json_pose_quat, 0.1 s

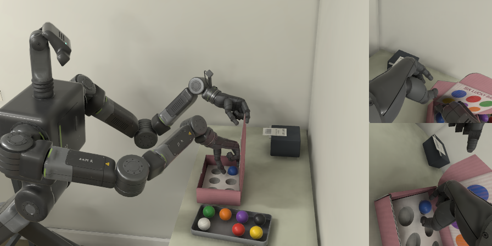R 606 164 844, 27 -16 -95, 74 67 10, 31, tips 16 14 124, 15 77 126, 6 43 73, -10 41 62, -22 39 57. L 633 271 975, 37 -78 -50, -90 -43 0, 12, tips 15 -28 124, 15 -66 126, 7 -43 74, -10 -40 66, -21 -39 59. Base. Camera 746 -1181 1727, -19 87 -46, 98 19 -5
{"right": {"position": [0.606, 0.164, 0.844], "rotation": [0.160, 0.409, 0.898, -0.018], "gripper": 0.031, "thumb": [0.016, 0.014, 0.124], "index": [0.015, 0.077, 0.126], "middle": [0.006, 0.043, 0.073], "ring": [-0.010, 0.041, 0.062], "little": [-0.022, 0.039, 0.057]}, "left": {"position": [0.633, 0.271, 0.975], "rotation": [0.268, 0.731, -0.462, 0.425], "gripper": 0.012, "thumb": [0.015, -0.028, 0.124], "index": [0.015, -0.066, 0.126], "middle": [0.007, -0.043, 0.074], "ring": [-0.010, -0.040, 0.066], "little": [-0.021, -0.039, 0.059]}, "base": [0.000, 0.000, 0.000]}

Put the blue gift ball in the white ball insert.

{"right": {"position": [0.594, 0.135, 0.884], "rotation": [0.148, 0.409, 0.900, -0.019], "thumb": [0.016, 0.015, 0.125], "index": [0.015, 0.078, 0.126], "middle": [0.006, 0.044, 0.074], "ring": [-0.010, 0.040, 0.065], "little": [-0.022, 0.039, 0.059]}, "left": {"position": [0.632, 0.271, 0.976], "thumb": [0.014, -0.027, 0.125], "middle": [0.007, -0.044, 0.073], "little": [-0.022, -0.039, 0.060]}}
